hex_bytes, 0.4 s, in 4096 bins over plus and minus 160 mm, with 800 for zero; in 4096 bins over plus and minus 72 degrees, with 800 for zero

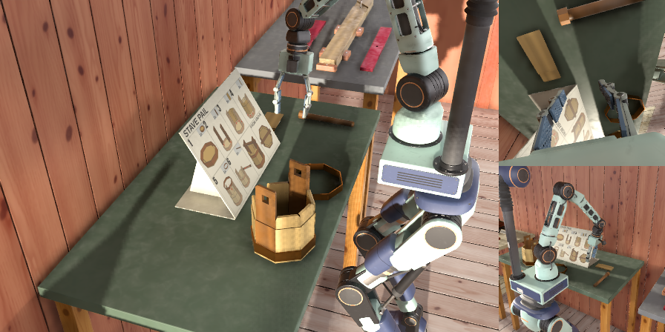R 106 926 1649, -9 97 -22, 95 2 -32, 77. Base. Camera 1856, -2 57 82, 100 3 0

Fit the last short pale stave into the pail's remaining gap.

A9E4729C37EE92B80170C800800800
